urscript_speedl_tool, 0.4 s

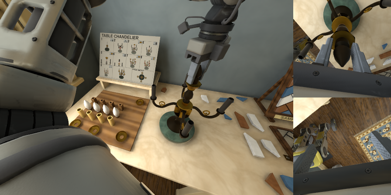R 439 70 -145, 0 100 0, 80 0 -60, 110. L 166 182 288, 0 100 1, 86 0 51, 37. Base. Head 36 44. Camera 511, 0 69 72, 100 0 0

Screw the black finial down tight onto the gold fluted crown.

speedl(in_tool([0.000, 0.000, 0.000, 0.00, 0.00, 0.00]), a=5) # right
rq_move(0) # right
speedl(in_tool([0.000, 0.001, 0.001, -0.01, -0.01, 0.23]), a=5) # left
rq_move(255) # left
set_base([0.000, 0.000, 0.000])
set_head([0.00, 0.00])
